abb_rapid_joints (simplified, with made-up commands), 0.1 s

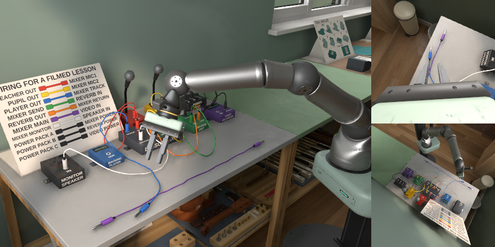R joints -15 52 -40 54 59 67 100, 793 50 139, 39 34 -86, 79 -60 12, 24. Torso joints 330. Base. Camera 994 938 687, -28 -86 -43, -95 30 3
MoveAbsJ [-14.9,52.5,-39.6,54.3,59.2,66.8,100.4], v10, fine, tool0;
g_MoveTo 23.6;
Set_torso [330.3];
Set_base [0.0,0.0,0.0];

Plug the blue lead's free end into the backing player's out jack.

MoveAbsJ [-16.0,52.2,-38.0,61.8,66.5,61.0,99.4], v300, fine, tool0;
